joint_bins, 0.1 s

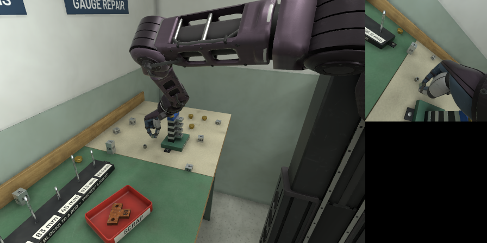R joints 119 99 104 83 -41 -52 -114, -193 -585 926, 0 0 -100, -20 -98 0, 1, tips 12 30 104, 13 50 105, 6 37 56, -8 34 51, -18 33 45. Torso joints 816. Base. Camera 413 -270 1344, -84 -28 -47, -32 95 2

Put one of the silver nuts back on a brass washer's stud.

119 127 120 131 120 107 130 0 128 128 128 128 128 128 128 128 128 128 128 127 128 128 128 128 128 128 128
